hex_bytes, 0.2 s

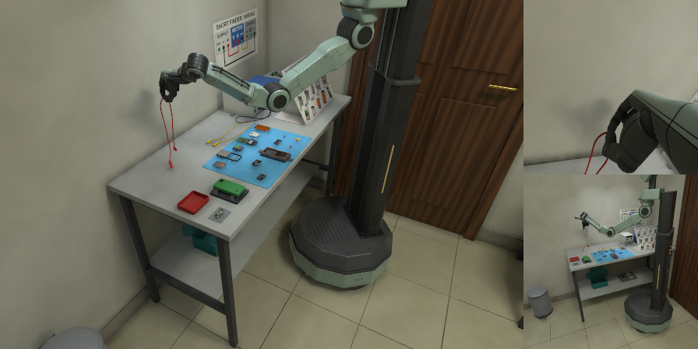R -392 572 1312, -40 91 9, -46 -29 84, 0, tips 23 47 129, 26 62 131, 8 54 76, -13 52 67. Base. Camera 1668, -1 59 81, 100 1 0

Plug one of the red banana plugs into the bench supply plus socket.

6938BD97D85E7AD874FFF800800800800800800800800800800800800800800800
